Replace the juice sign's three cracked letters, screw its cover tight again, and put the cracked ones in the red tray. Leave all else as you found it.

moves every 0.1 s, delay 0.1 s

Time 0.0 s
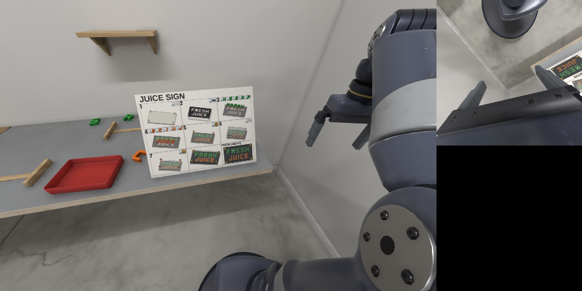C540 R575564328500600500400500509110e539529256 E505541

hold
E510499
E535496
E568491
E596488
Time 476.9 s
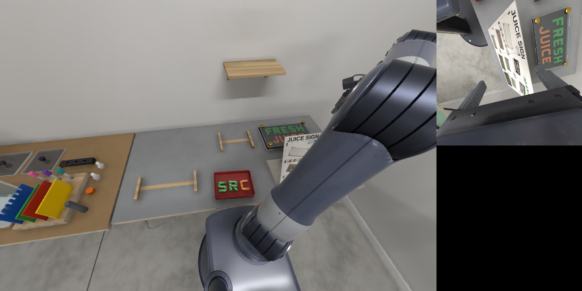C552 R614587351500600500485500599110e555525291 E492552

hold
R500500500
R500500500
hold
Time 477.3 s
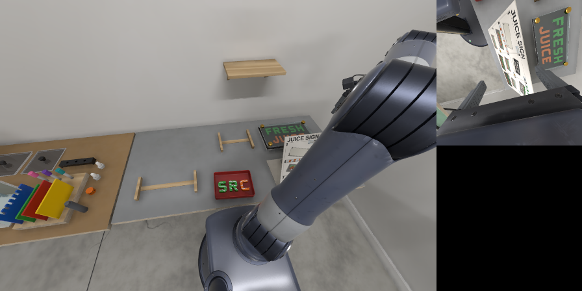C552 R614587351500600500486500599110e556525291 E492552

hold
hold
hold
hold
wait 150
done
